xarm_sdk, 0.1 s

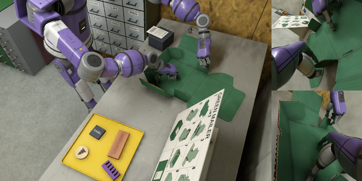R 505 69 10, 3 3 -100, 74 67 4, 79, tips 15 -20 118, 15 105 124, 6 44 74, -10 40 66. L 655 215 59, 42 8 -90, -11 99 3, 14, tips 15 -25 124, 15 -66 125, 6 -43 74, -10 -40 66. Base. Camera 799 -704 914, -35 53 -77, 87 50 -5
right.set_servo_cartesian([505.3, 69.3, 10.1, 177.5, -0.1, 132.2])
right.set_gripper_position(702)
right.move_thumb(14.8, -20.1, 117.8)
right.move_index(15.2, 104.7, 123.5)
right.move_middle(6.2, 43.6, 74.0)
right.move_ring(-10.0, 40.1, 65.8)
left.set_servo_cartesian([655.0, 214.8, 58.7, 178.1, 25.3, -174.3])
left.set_gripper_position(126)
left.move_thumb(15.0, -25.5, 124.4)
left.move_index(15.4, -66.3, 125.2)
left.move_middle(6.4, -43.2, 74.0)
left.move_ring(-9.9, -40.2, 65.9)
base.move(0.0, 0.0, 0.0)

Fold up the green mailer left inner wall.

right.set_servo_cartesian([500.9, 63.5, -10.0, 179.7, 0.1, 131.9])
right.set_gripper_position(567)
right.move_thumb(17.7, -15.7, 120.4)
right.move_index(16.5, 91.6, 126.7)
right.move_middle(6.2, 43.5, 73.5)
right.move_ring(-10.0, 40.4, 65.8)
left.set_servo_cartesian([656.5, 215.1, 57.3, 178.1, 25.2, -174.2])
left.set_gripper_position(72)
left.move_thumb(15.0, -30.5, 124.4)
left.move_index(15.4, -62.3, 125.2)
left.move_middle(6.4, -43.3, 73.8)
left.move_ring(-9.9, -40.2, 65.8)
base.move(0.2, 0.1, 0.0)
